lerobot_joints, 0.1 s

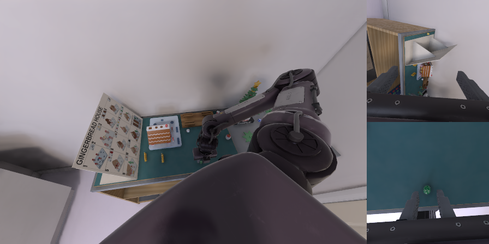R joints 77 77 -123 130 -54 -30 -16, 244 -280 52, 0 0 -100, -50 -87 0, 33. L joints 105 146 -87 122 -72 47 138, 262 439 365, 66 -56 -50, 45 -23 86, 110. Torso joints 861. Base. Head -38 52. Camera 111 -46 715, 48 -38 -79, -61 -79 0
{"right_j1.pos": 76.7, "right_j2.pos": 77.4, "right_j3.pos": -122.5, "right_j4.pos": 130.0, "right_j5.pos": -53.6, "right_j6.pos": -30.0, "right_j7.pos": -16.5, "right_grip.pos": 30, "left_j1.pos": 105.4, "left_j2.pos": 145.6, "left_j3.pos": -86.7, "left_j4.pos": 122.1, "left_j5.pos": -72.1, "left_j6.pos": 47.2, "left_j7.pos": 137.7, "left_grip.pos": 100, "t1.pos": 861.1, "forward.pos": 0.0, "left.pos": 0.0, "turn_left.pos": 0.0, "pan.pos": -37.9, "tilt.pos": 52.0}

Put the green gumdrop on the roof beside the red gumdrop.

{"right_j1.pos": 76.2, "right_j2.pos": 77.0, "right_j3.pos": -122.7, "right_j4.pos": 129.6, "right_j5.pos": -52.9, "right_j6.pos": -30.2, "right_j7.pos": -16.9, "right_grip.pos": 30, "left_j1.pos": 105.4, "left_j2.pos": 145.6, "left_j3.pos": -86.7, "left_j4.pos": 122.1, "left_j5.pos": -72.1, "left_j6.pos": 47.2, "left_j7.pos": 137.7, "left_grip.pos": 100, "t1.pos": 861.1, "forward.pos": 0.0, "left.pos": 0.0, "turn_left.pos": 0.0, "pan.pos": -37.9, "tilt.pos": 52.0}
